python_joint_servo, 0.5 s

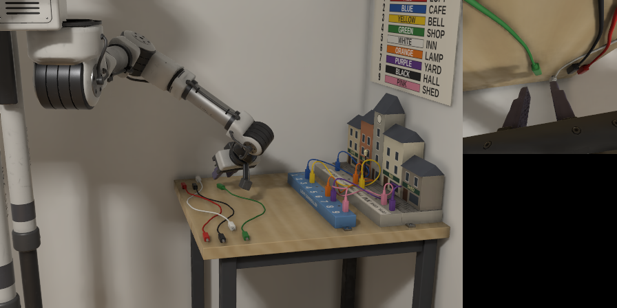R joints -74 95 123 101 -54 -97 37, 602 409 46, -24 76 -60, -95 -31 -1, 32. Torso joints 685. Base. Camera 318 -1146 517, 19 95 -25, 98 -19 0
arm.servo_j([-1.287, 1.664, 2.148, 1.758, -0.934, -1.693, 0.643])
arm.gripper.move(0.032)
torso.move(0.685)
base.move(0.000, 0.000, 0.000)

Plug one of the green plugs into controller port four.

arm.servo_j([-1.275, 1.660, 2.168, 1.749, -0.935, -1.680, 0.630])
arm.gripper.move(0.019)
torso.move(0.684)
